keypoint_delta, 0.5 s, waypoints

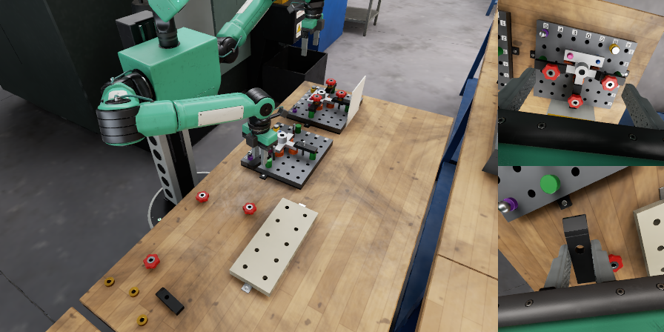R 9 691 790, 0 100 0, 70 0 -71, 26. L 232 538 1306, -1 100 0, 51 0 86, 110. Base. Camera 824, -3 67 74, 100 4 0

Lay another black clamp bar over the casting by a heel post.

R548504599515500480485500524 L500500500 B500500500
